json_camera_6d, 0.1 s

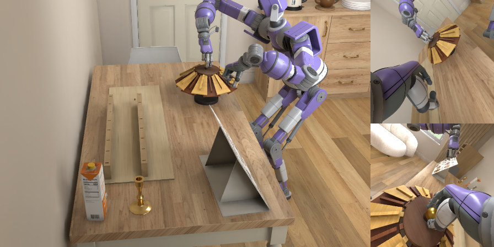R 124 -330 2413, 0 86 51, 12 50 -86, 26, tips 9 27 124, 26 65 125, 6 70 125, -10 42 57. L 202 -176 2047, -36 87 33, 41 46 -79, 10, tips 17 -29 106, 18 -65 108, 6 -44 74, -10 -41 65. Base. Camera 1147, 1 -86 -50
{"right": {"position": [0.124, -0.330, 2.413], "rotation": [0.993, -0.061, 0.103, 0.120, 0.503, -0.856], "gripper": 0.026, "thumb": [0.009, 0.027, 0.124], "index": [0.026, 0.065, 0.125], "middle": [0.006, 0.070, 0.125], "ring": [-0.010, 0.042, 0.057]}, "left": {"position": [0.202, -0.176, 2.047], "rotation": [0.837, 0.151, 0.527, 0.411, 0.463, -0.785], "gripper": 0.010, "thumb": [0.017, -0.029, 0.106], "index": [0.018, -0.065, 0.108], "middle": [0.006, -0.044, 0.074], "ring": [-0.010, -0.041, 0.065]}, "base": [0.000, 0.000, 0.000]}

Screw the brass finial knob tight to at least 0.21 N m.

{"right": {"position": [0.123, -0.330, 2.413], "rotation": [0.993, -0.056, 0.100, 0.114, 0.503, -0.856], "gripper": 0.029, "thumb": [0.009, 0.025, 0.124], "index": [0.025, 0.067, 0.125], "middle": [0.006, 0.073, 0.125], "ring": [-0.010, 0.042, 0.057]}, "left": {"position": [0.202, -0.176, 2.047], "rotation": [0.837, 0.151, 0.526, 0.411, 0.463, -0.785], "gripper": 0.010, "thumb": [0.018, -0.030, 0.106], "index": [0.018, -0.065, 0.108], "middle": [0.006, -0.044, 0.074], "ring": [-0.010, -0.041, 0.066]}, "base": [0.000, 0.000, 0.000]}
